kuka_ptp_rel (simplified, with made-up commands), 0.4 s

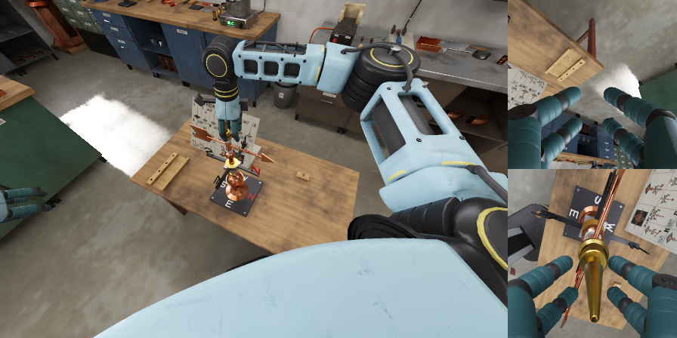R joints 97 27 -95 85 96 -88 82, 515 -92 454, 0 0 -100, 91 -42 0, 34, tips 19 -27 132, 19 23 131, -19 23 131, -19 -23 131. L joints 103 105 -100 127 77 -67 -65, 432 421 470, 50 0 -87, -1 100 0, 21, tips 19 19 131, 19 -19 131, -19 -19 131, -19 19 131. Torso joints 866. Base. Camera 118 -23 853, 51 -18 -84, -34 -94 0

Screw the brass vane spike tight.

R: PTP_REL {A1 -1.35, A2 -2.33, A3 1.52, A4 -5.34, A5 -1.40, A6 -0.73, A7 -51.25}
R: GRIP(26.1)
R: SET_thumb({thumb_x 0.1, thumb_y 4.6, thumb_z 0.0})
R: SET_index({index_x 0.0, index_y -3.8, index_z -0.4})
R: SET_middle({middle_x 0.0, middle_y -4.0, middle_z 0.4})
R: SET_ring({ring_x 0.0, ring_y 4.5, ring_z -0.2})
L: PTP_REL {A1 -0.05, A2 0.09, A3 -0.06, A4 0.12, A5 -0.11, A6 0.10, A7 0.05}
L: GRIP(21.4)
SET_torso({t1 0.8})
SET_base({forward -0.4, left -0.2, turn_left -0.02})
